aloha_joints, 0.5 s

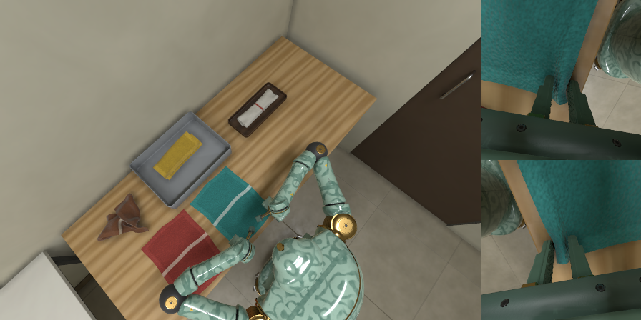R joints 120 38 -86 141 -121 111 -21, 400 -118 15, 7 3 -100, 100 -2 7, 21. L joints 127 31 -92 140 -116 104 -11, 392 94 14, 8 0 -100, -100 -4 -8, 21. Torso joints 88. Base. Camera 382 69 1180, 25 -22 -94, -71 -70 -2
[2.209, 0.537, -1.606, 2.443, -2.028, 1.809, -0.199, 0.19, 2.086, 0.661, -1.496, 2.461, -2.109, 1.931, -0.372, 0.19, 0.088, 0.000, 0.000, 0.000]

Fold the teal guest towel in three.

[2.202, 0.551, -1.613, 2.421, -2.023, 1.799, -0.230, 0.07, 2.085, 0.663, -1.506, 2.442, -2.113, 1.924, -0.397, 0.06, 0.087, 0.000, 0.000, 0.000]
